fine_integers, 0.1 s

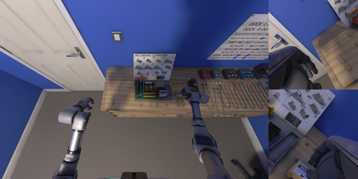R 545 -478 108, 4 0 -100, 100 1 4, 8, tips 15 34 124, 21 59 125, 5 57 126, -11 40 66, -27 38 59. L 391 330 246, 0 0 -100, -100 -3 0, 21, tips 15 -29 125, 22 -65 125, 5 -64 125, -11 -40 66, -27 -37 59. Base. Head 0 66. Camera 220 0 926, 41 0 -91, 0 -100 0
54454,-47764,10832,21922,22091,434,819,1459,3442,12448,2147,5858,12499,500,5666,12598,-1134,4044,6568,-2705,3761,5920,39125,33028,24644,-22545,21853,9,2071,1477,-2878,12456,2203,-6464,12526,500,-6433,12517,-1131,-4015,6593,-2697,-3728,5949,0,0,0,22,11480

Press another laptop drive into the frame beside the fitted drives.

54435,-47770,10807,21928,22090,431,774,1470,3352,12414,2155,5547,12499,500,5664,12550,-1155,4059,6562,-2745,3810,5888,39142,33011,24651,-22545,21854,10,2059,1486,-2885,12457,2176,-6504,12516,500,-6464,12517,-1156,-4049,6518,-2727,-3725,5899,1,-1,0,24,11480
